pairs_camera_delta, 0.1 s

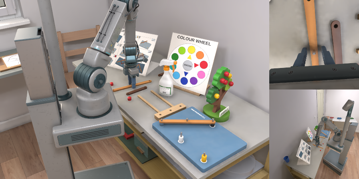R -15 -30 1669, 4 85 52, 41 46 -79, 40. Camera 852, -4 -85 -52

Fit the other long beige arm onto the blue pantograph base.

position x=+0 y=+0 z=+0 grip=-40
